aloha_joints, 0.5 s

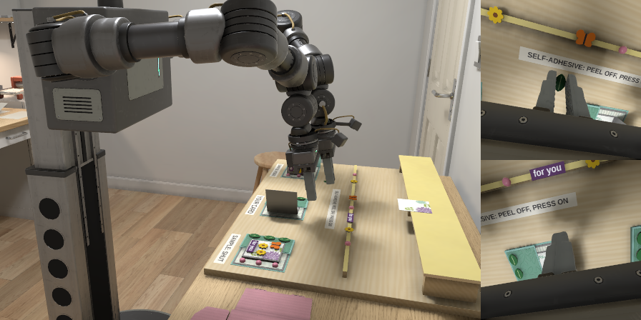R joints 98 5 -116 89 -64 -2 -4, 563 -65 81, 18 -1 -98, -4 -100 0, 0. L joints 96 7 -117 82 -62 -2 -17, 604 86 73, 20 -1 -98, -4 -100 0, 15. Torso joints 730. Base. Camera 603 -1050 474, -20 93 -30, 98 21 0
[1.683, 0.128, -2.035, 1.433, -1.080, -0.027, -0.293, 0.13, 1.710, 0.093, -2.020, 1.558, -1.125, -0.034, -0.065, 0.00, 0.730, 0.000, 0.000, 0.000]

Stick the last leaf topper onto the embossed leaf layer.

[1.673, 0.032, -2.012, 1.412, -1.109, -0.032, -0.218, 0.06, 1.719, 0.196, -2.024, 1.797, -1.135, -0.128, 0.048, 0.00, 0.731, 0.000, 0.000, 0.000]
